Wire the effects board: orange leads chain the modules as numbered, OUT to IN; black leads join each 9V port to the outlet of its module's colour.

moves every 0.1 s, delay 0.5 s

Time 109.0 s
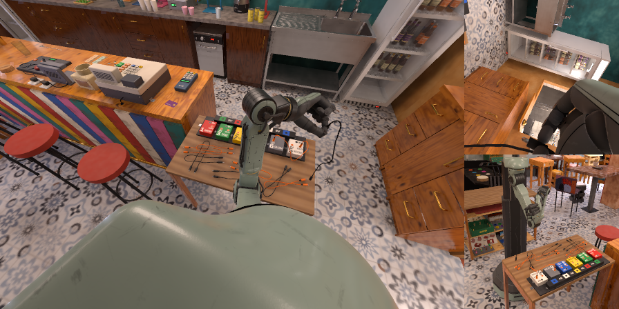C557 R579588336584538462541499591000t523542629i525566631m508554578r487551570e517643303 E538557

hold
hold
hold
hold
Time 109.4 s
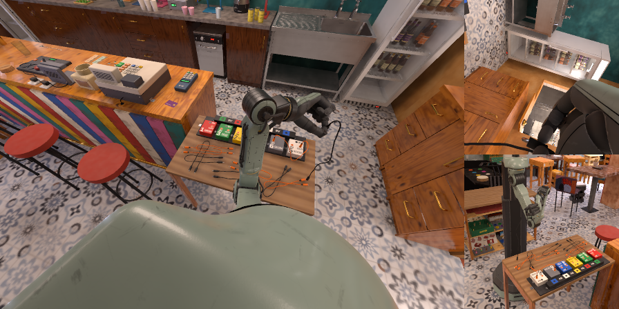C557 R579588336584538462541499591000t523542629i525566631m508554578r487551570e517643303 E538557

hold
hold
hold
hold
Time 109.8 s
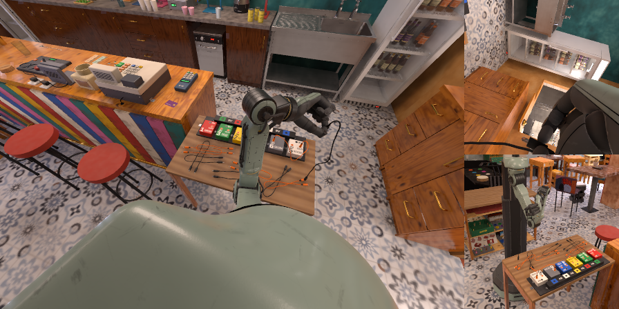C557 R579588336584538462541499591000t523542629i525566631m508554578r487551570e517643303 E538557

R494500503500499500500
R486501507500497500500
R474502512500494500500
R465503516500492500500
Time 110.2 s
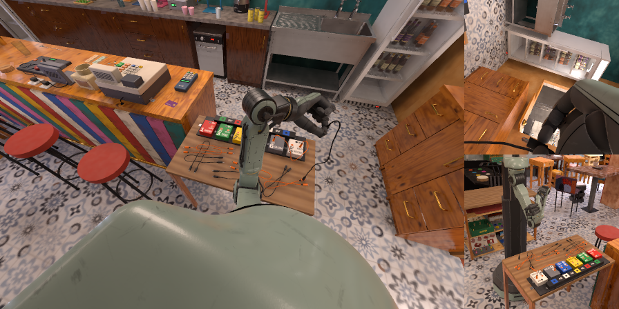C557 R579588336584538462541499591000t523542629i525566631m508554578r487551570e517643303 E538557

R460504519500492500500
R459504520500491500500i501495497
R458504520500491500500
R458505519500491500500
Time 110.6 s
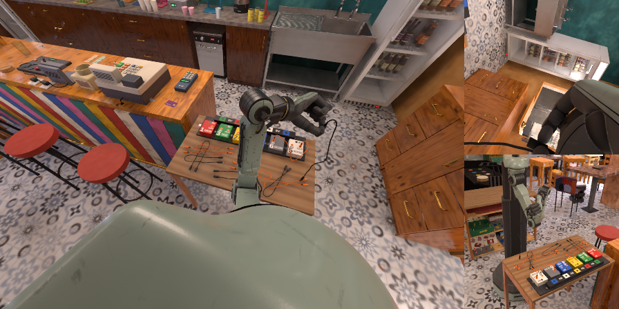C557 R576588338585538464539499592000t523542629i525566631m508554578r487551570e515643303 E538557

R458507519500491500500
R458509518500492500500t501504498m500500499r500500499
R459511516500493500500
R459514515500493500500t500503499i500496498
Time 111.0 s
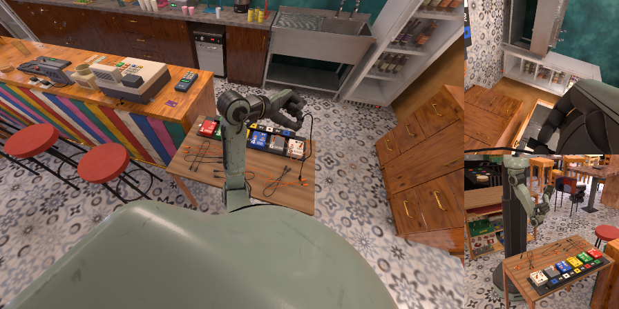C557 R559590346589538475527499596000t523542629i525566631m508554578r487551570e505644301 E538557

R459515515500493501500i500495497
R461516515500493501500m500500501
R466520516500491500500t501504498
R474525518500489500500t501505498i501494497m500500499
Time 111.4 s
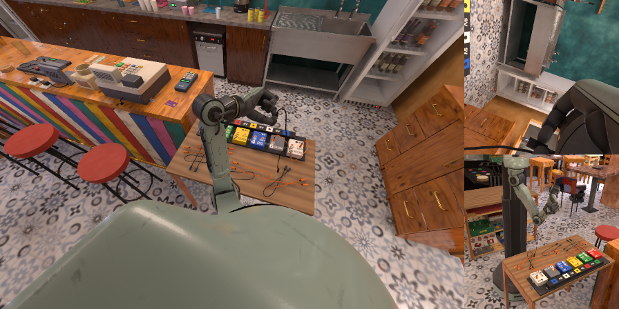C557 R541593355592537487514499599000t523542629i525566631m508554578r487551569e495645298 E538557

R488529522500488500500t501506498r500501499
R502530525500488501500i502493496
R513528528500489501500t501507497i502492495
R521525531500489500500
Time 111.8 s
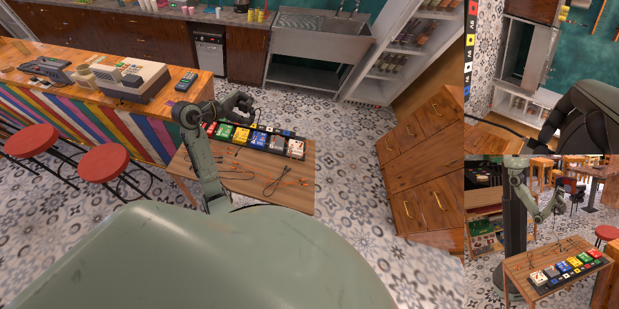C557 R522599362593538496504499600000t523541629i525566631m508554577r487551569e488646293 E538557

R525525531500490500500
R526526530500491501500
R526527529501492500500
R526528527501493500500
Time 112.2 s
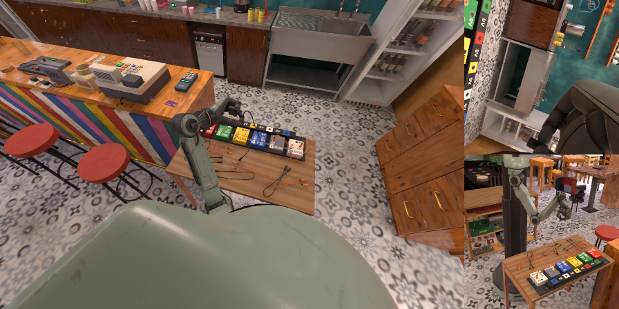C556 R515611372592537512487500599000t523542629i525566631m508554576r487552568e492651286 E538557

R526530526500493500500
R526530526500493500500
R525533526501493501500
R524536527500493501500
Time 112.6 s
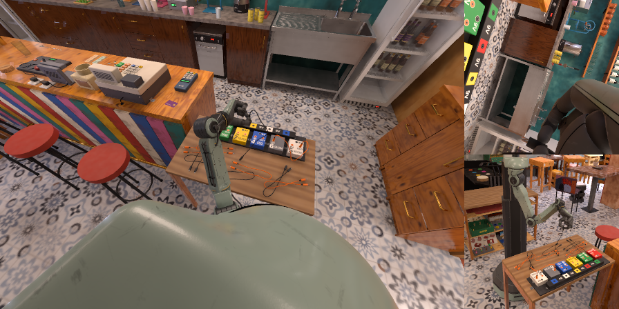C557 R524623387589538524474500596000t523542629i525566631m508554576r487552568e500654282 E538557

R522541527499493501500
R520544527499492502500
R519544526499493502500
R518541524499494502500
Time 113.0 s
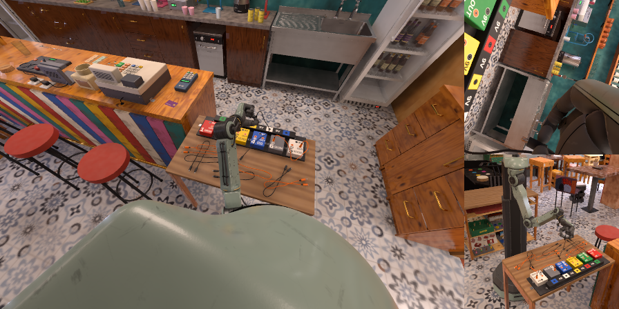C557 R535636399587538533465501593000t523542629i525566631m508554576r487552568e507655280 E538557

R513531518499495501500
R509520511499496501500
R505509505
hold
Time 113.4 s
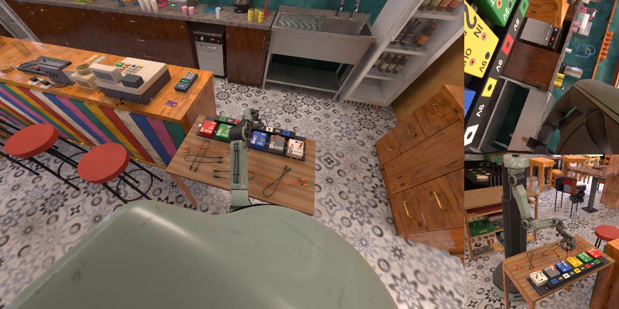C557 R543654412582540541455501589000t523542629i525566631m508554576r487552568e511655281 E538557

R501499500t500505498i500494496m500501499
Rt500503499i500496498
Rm500500501r500499501
Rm500499502
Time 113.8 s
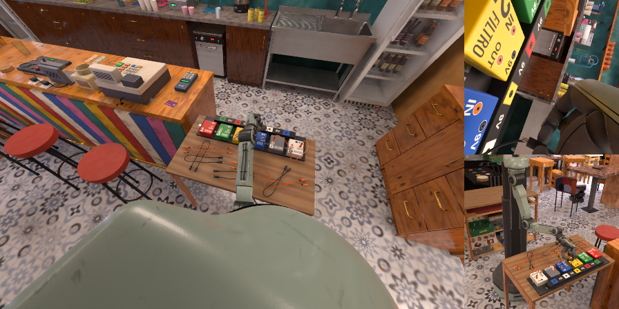C557 R548668420578542545449502586000t523542629i525566631m508554576r487552568e514654284 E538557

R500501500m500499503r500499502
R501506500501500498500
R501512500502500496500
R501519500502500495500
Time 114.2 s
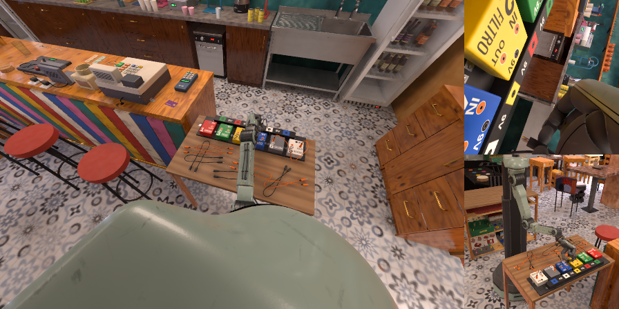C557 R549669420578543546449502586000t523541629i525566631m508554575r487552568e515654285 E538557

R500523500502500494500
R500522499502500496500
R500518499501500498500
R500513500
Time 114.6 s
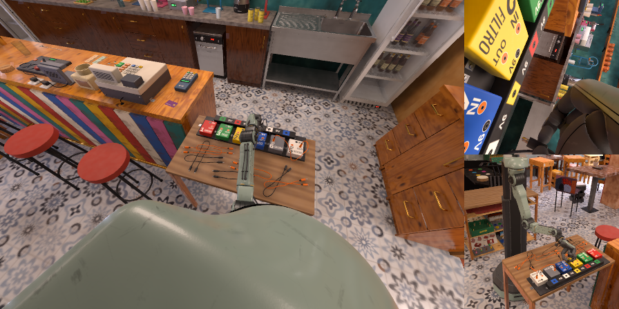C557 R549670420578542546449502586000t523541629i525566631m508553578r487551570e515654285 E538557

R500509500
R499506499
R499504499
hold
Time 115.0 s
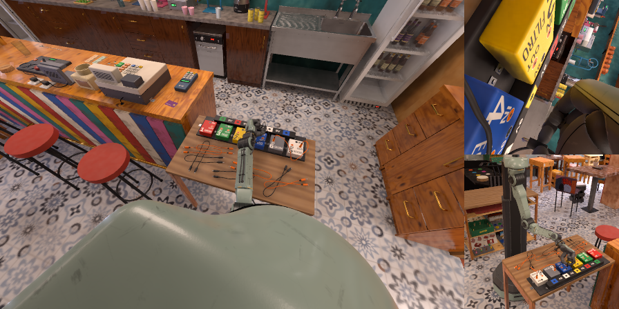C557 R549679420581534547449503586000t523541629i525566631m508553578r487551570e514654283 E538557

Ri501495497
Rt501504498m500500499r500500499
Rt501505498i501494496m500501498r500501498
Rt501506498i501493496
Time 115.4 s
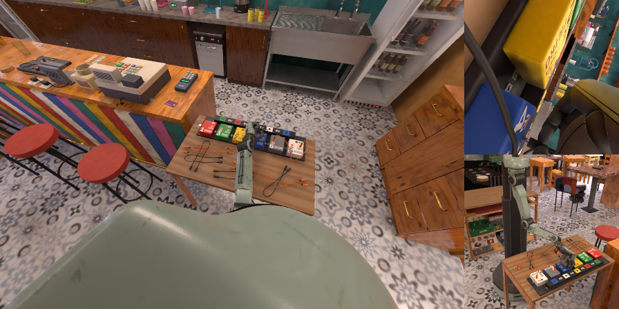C557 R549683420582534547449503586000t523541629i525566631m508553578r487551570e514655283 E538557

Rt502509496i502490494
Rt503517491i504483489m500499501r500499501
Rt504525486i506477483
Rm500499500
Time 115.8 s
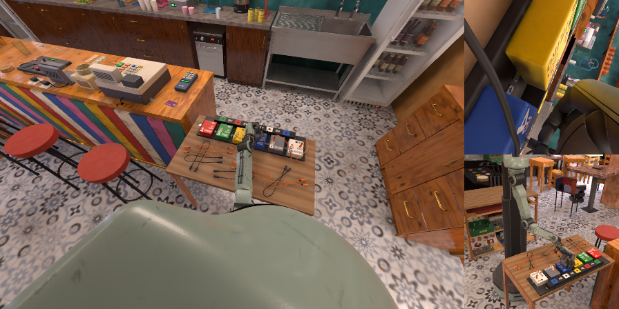C556 R549683420582534547449503586000t523541629i525566631m508553578r487551570e514655283 E538557

Rt504526485i506476482m500501499r500501499
R500502500
R500504500m500501499
R500506500
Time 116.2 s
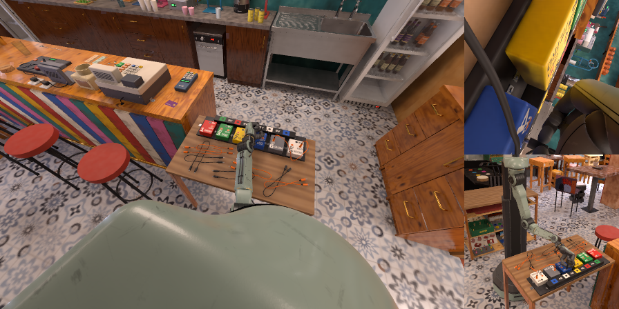C556 R549683420582534547449503586000t523541629i525566631m508554577r487551568e514655283 E538557

R500508500
R500511499
R501512499
R501511500
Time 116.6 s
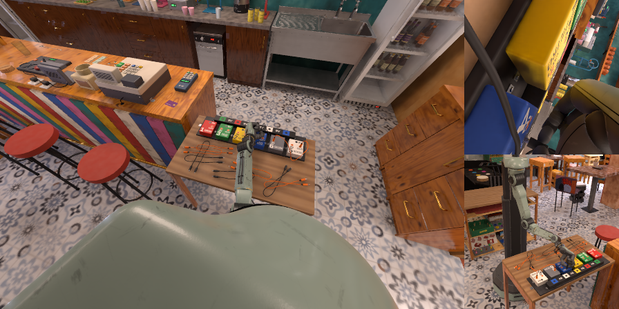C556 R549683420582534547449503586000t523542629i525566631m508554577r487552568e514655283 E538557

R501512500
R501512500
hold
hold
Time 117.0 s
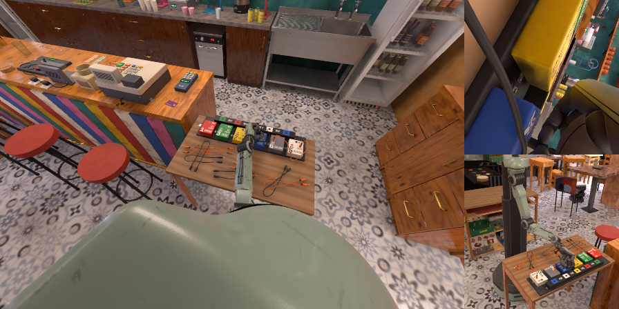C556 R549685421582533547449503586000t523542629i525566631m508554576r487552568e514655283 E538557

R501509500t502514493i503487492
R501506500t501500500i500499500
R501503500t500499500i500501500
R501500500t501499500
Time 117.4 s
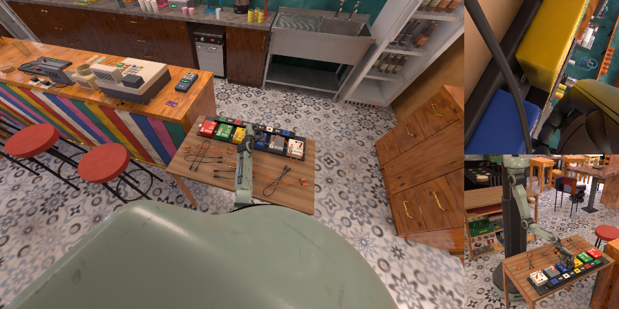C556 R549685421581533548449503586000t521543629i525566631m508554576r487552568e514654284 E538557

R502498500t501499500i500501500
Rt501499500i500501500
Rt500495500i499506500m500500501r500500501
Rt500491500i498512499m500499506r500498505
Rt500491501i498513498m500498509r500497508
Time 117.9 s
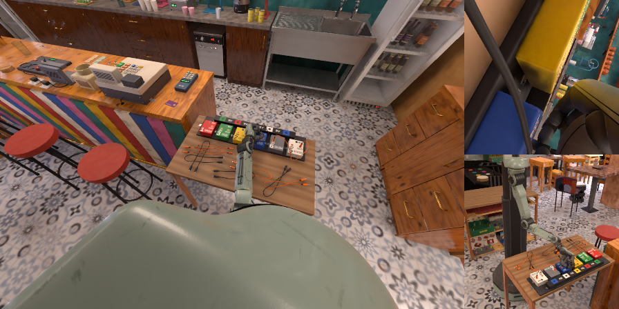C556 R549686420581534547449503586000t521542629i524567632m508554576r487552568e514655282 E538557

Rt500496500i499507499m500498509r500497508
Ri500501500m500500507r500499506
Rt500502500r500500504
R499499500m500500503
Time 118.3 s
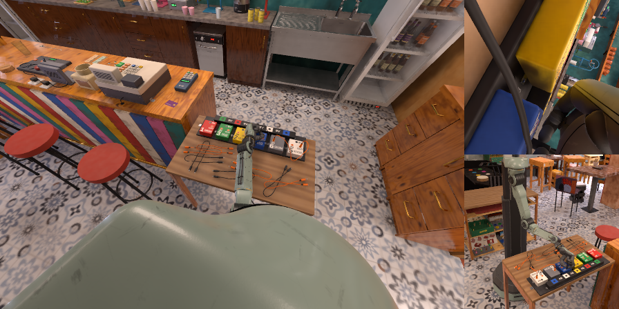C557 R549685420582534547449503586003t522540629i524569632m508554576r487552568e514655282 E538557

R498498499t501504500i501496500
R496495497t501502499i501497499
R493489494499499502500t501510496i501490496m500500497r500500498
R491484493498499504500t500501500i500499500m499500500r500500501
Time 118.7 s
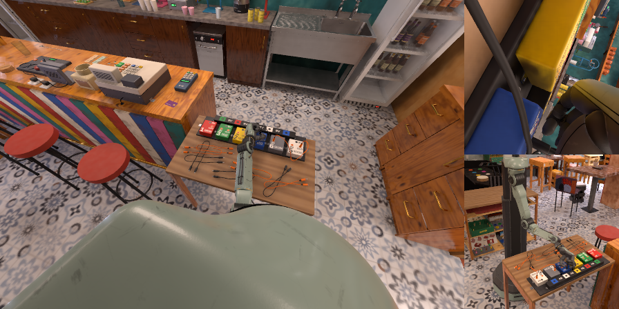C557 R549685420582534547449503586015t522532629i523581630m508552587r487548577e514655282 E538557

R492478493496499508500t500501500i500498500r500500501
R494474494494498511500t501508497i502491497m500500498r500500498
R495473495492497513500t500499501i500502501m500500501r500500501
R497477493490495515500i499504502r500500501
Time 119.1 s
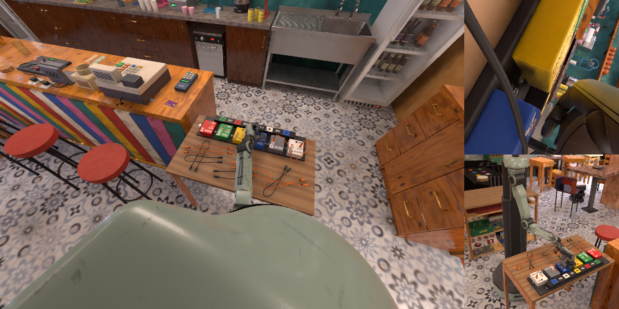C557 R548684419582534547449503586010t522535629i524577630m508552590r487549579e514655281 E538557

R498481490488493518500
R501490487486491520500
R503501484484490521500
R505508482482489521500
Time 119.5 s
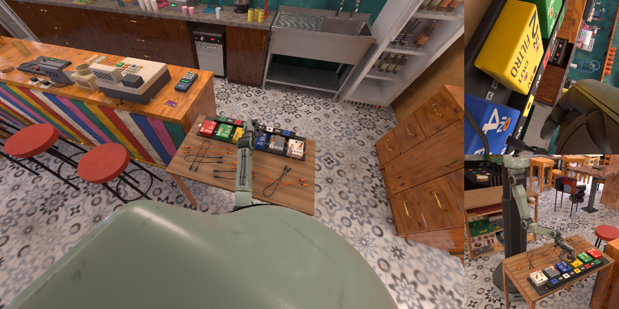C557 R545675416576545547446502584002t523540627i525571629m508552588r487549579e514656280 E538557

R505511482481488521500
R505511482480488520500
R506512482478488519500
R505512484478489517500
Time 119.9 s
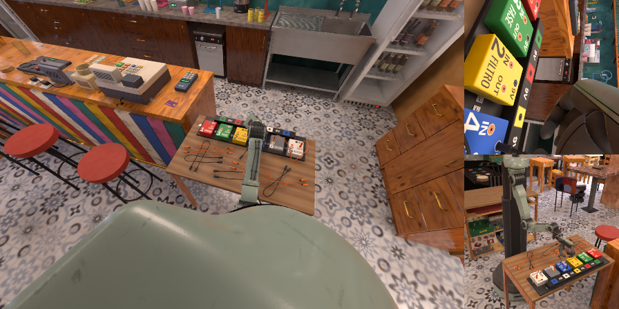C557 R543669412556570544437502578007t522538629i524575630m508552590r487549580e519653285 E538557

R505511485479490515500
R503508487483491512500
R502505491489494508500
R501503495494497504500
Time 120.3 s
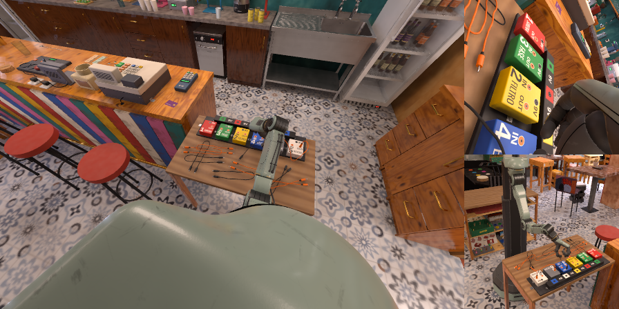C557 R543674403525593528424501565007t522538629i524575630m508552590r487549580e529647294 E538557

R501501498497499502500
hold
hold
R496502499500501500500
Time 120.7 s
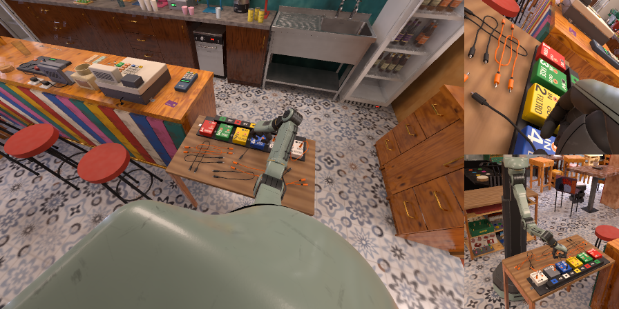C557 R543679395501600502414500551007t522538629i524575630m508552590r487549580e538637305 E538557

R491505496
R485510492499501500500
R480513490498502500500
R476514488498502501500
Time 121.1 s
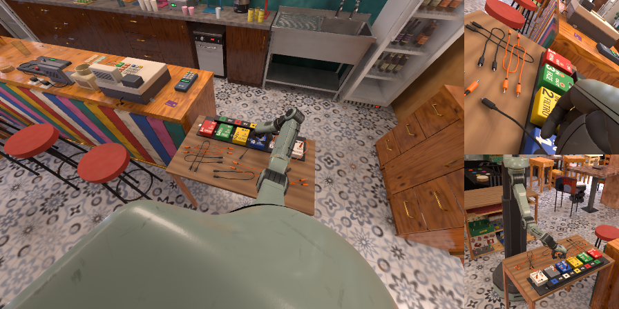C557 R543680394497600496413500548007t522538629i524575630m508552590r487549580e540634308 E538557

R474515487499502501500
R475516487499502501500
R475516488498502501500
R476515488498503501500
